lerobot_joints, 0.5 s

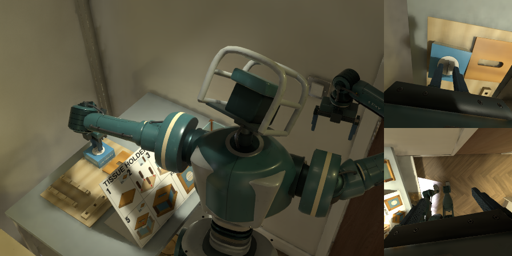R joints 113 56 -92 121 -70 98 -113, 361 -209 1132, 0 0 -100, 0 -100 0, 110. L joints 71 96 -111 69 109 -54 -49, 231 691 838, 0 0 -100, -27 -96 0, 24. Torso joints 443. Base. Camera -733 -196 2117, 66 30 -69, 39 -92 -3
{"right_j1.pos": 113.4, "right_j2.pos": 55.6, "right_j3.pos": -92.2, "right_j4.pos": 121.2, "right_j5.pos": -69.7, "right_j6.pos": 97.7, "right_j7.pos": -113.3, "right_grip.pos": 100, "left_j1.pos": 70.9, "left_j2.pos": 95.9, "left_j3.pos": -110.7, "left_j4.pos": 69.0, "left_j5.pos": 108.8, "left_j6.pos": -54.3, "left_j7.pos": -49.0, "left_grip.pos": 22, "t1.pos": 442.9, "forward.pos": 0.0, "left.pos": 0.0, "turn_left.pos": 0.0}

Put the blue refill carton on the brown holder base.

{"right_j1.pos": 113.4, "right_j2.pos": 55.6, "right_j3.pos": -92.2, "right_j4.pos": 121.2, "right_j5.pos": -69.7, "right_j6.pos": 97.7, "right_j7.pos": -113.3, "right_grip.pos": 100, "left_j1.pos": 70.2, "left_j2.pos": 94.9, "left_j3.pos": -111.7, "left_j4.pos": 68.1, "left_j5.pos": 110.2, "left_j6.pos": -52.9, "left_j7.pos": -49.6, "left_grip.pos": 22, "t1.pos": 442.9, "forward.pos": -0.2, "left.pos": -0.1, "turn_left.pos": 0.0}
